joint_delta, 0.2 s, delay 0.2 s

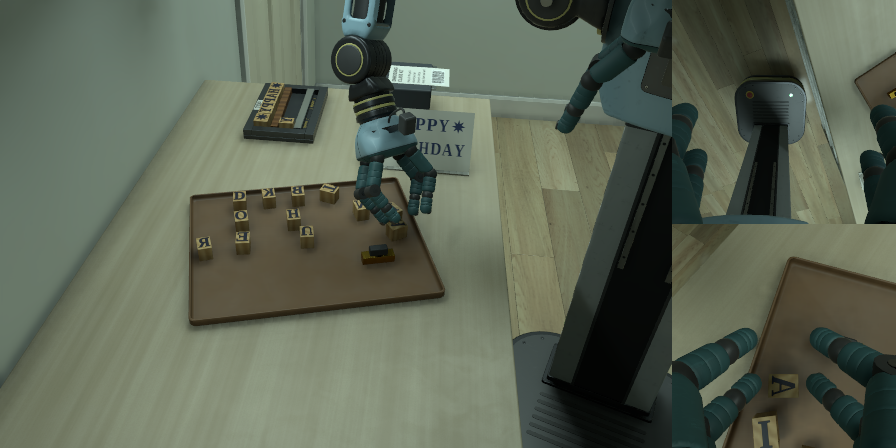R joints -2 137 -58 134 -151 -29 -56, 289 -350 61, 36 50 -79, 82 -58 0, 34, tips 19 -25 131, 19 25 131, -19 24 131, -19 -25 131. L joints 125 -1 -93 71 -55 98 -17, 404 -80 326, 0 0 -100, 0 -100 0, 112, tips 19 66 131, 19 -66 131, -19 -66 131, -19 66 131. Torso joints 647. Base. Camera 1010 -82 629, -70 -37 -61, -47 88 1

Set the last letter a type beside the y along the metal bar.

R461461513481530521449501i500500500m500500500r500501499 L499501500502500499501500 T501 B500500500
